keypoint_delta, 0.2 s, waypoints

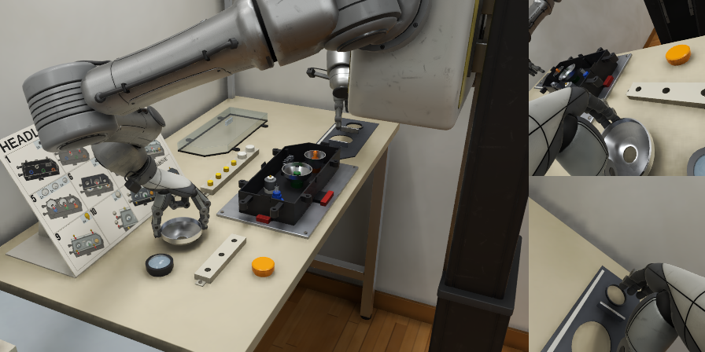R 232 626 1557, 0 100 0, 43 0 90, 104, tips 8 -20 128, 25 123 129, 7 123 129, -11 124 125. L -185 659 1016, 0 100 0, -90 0 -44, 83, tips 11 -2 134, 26 -101 136, 7 -101 135, -11 -44 69. Base. Camera 694, 0 47 88, 100 1 0

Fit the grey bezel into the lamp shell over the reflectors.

R500500500t500500500i500500500m500500500 L500499500514501506486501492t500489500i500505500m500507500r500500497 B500500500
